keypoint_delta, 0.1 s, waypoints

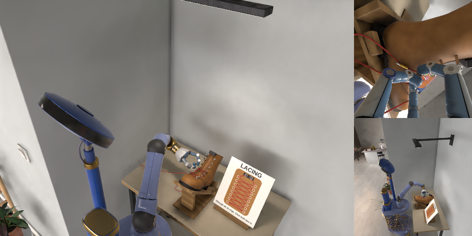R 140 1196 1208, 73 31 -61, 25 -95 -18, 15, tips 0 10 118, 16 9 132, -15 9 132. Base. Camera 2174, 1 57 82, 100 -2 0

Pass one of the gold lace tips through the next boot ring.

R498511501501495497501484497t500509489i500501500m499499500 B500500500
